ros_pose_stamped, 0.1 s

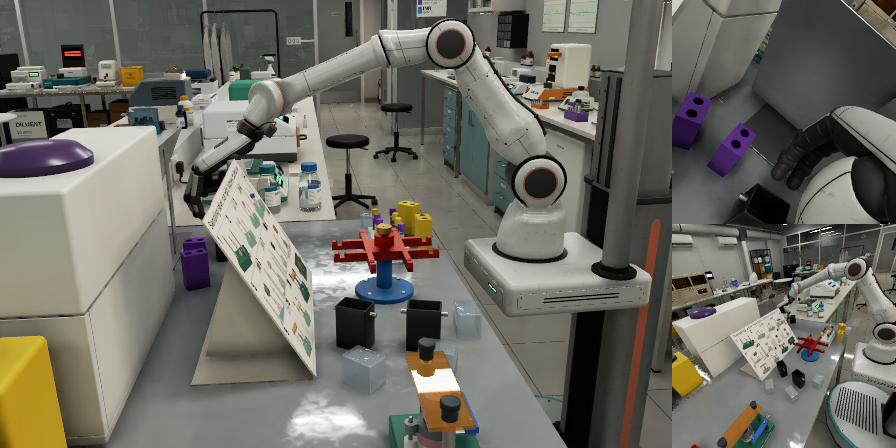R 774 -96 958, 0 1 -100, 100 9 0, 51, tips 21 30 176, 34 102 178, 9 103 178, -14 57 94, -30 56 85. Base. Camera 652 1279 1374, -10 -94 -31, -99 11 -2
pose: {position: {x: 0.7742, y: -0.0964, z: 0.9583}, orientation: {x: -0.676, y: -0.737, z: -0.001, w: 0.003}}
gripper: {position: 0.0507}
thumb: {thumb_x: 0.0212, thumb_y: 0.0303, thumb_z: 0.1762}
index: {index_x: 0.0340, index_y: 0.1016, index_z: 0.1779}
middle: {middle_x: 0.0088, middle_y: 0.1030, middle_z: 0.1776}
ring: {ring_x: -0.0139, ring_y: 0.0570, ring_z: 0.0937}
little: {little_x: -0.0305, little_y: 0.0557, little_z: 0.0849}
base: {forward: 0.0000, left: 0.0000, turn_left: 0.000}

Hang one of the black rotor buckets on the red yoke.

pose: {position: {x: 0.7749, y: -0.0960, z: 0.9400}, orientation: {x: -0.676, y: -0.737, z: -0.002, w: 0.003}}
gripper: {position: 0.0440}
thumb: {thumb_x: 0.0212, thumb_y: 0.0336, thumb_z: 0.1762}
index: {index_x: 0.0340, index_y: 0.0967, index_z: 0.1779}
middle: {middle_x: 0.0088, middle_y: 0.0991, middle_z: 0.1776}
ring: {ring_x: -0.0139, ring_y: 0.0571, ring_z: 0.0938}
little: {little_x: -0.0298, little_y: 0.0558, little_z: 0.0842}
